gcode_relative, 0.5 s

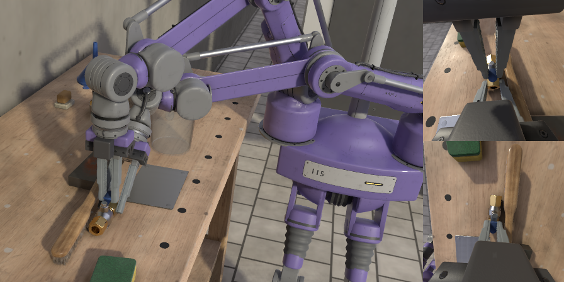R 515 -483 54, 3 0 -100, 2 -100 0, 14. L 500 -483 20, 72 -1 -69, 1 -100 3, 26. Camera 1329 -148 641, -87 -16 -46, -22 97 9

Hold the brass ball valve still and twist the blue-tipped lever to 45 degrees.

T1 G91 G1 X0.7 Y3.1 Z-0.1 A-0.1 B0.1 C-7.3 S0.3
T2 G91 G1 X0.0 Y0.0 Z0.0 A0.0 B0.0 C0.0 S0.0
